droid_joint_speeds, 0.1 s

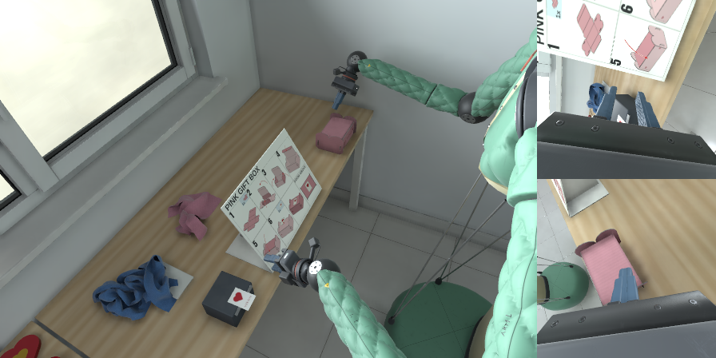R joints 17 23 -1 84 -118 92 -75, 783 -346 893, 13 63 -77, 98 -21 0, 0. L joints -25 57 -17 118 -22 -32 172, 559 446 877, 86 -2 -51, -50 -9 -86, 34. Torso joints 906. Base. Camera 156 858 1802, 48 -53 -70, -80 -59 -10

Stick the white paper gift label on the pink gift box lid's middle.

[-0.09, -0.02, 0.06, 0.13, -0.05, -0.09, 0.09, 1.00, -0.48, -0.67, 0.90, -0.29, -0.11, 0.82, -0.56, 0.69, -0.001, 0.000, 0.000, 0.00]
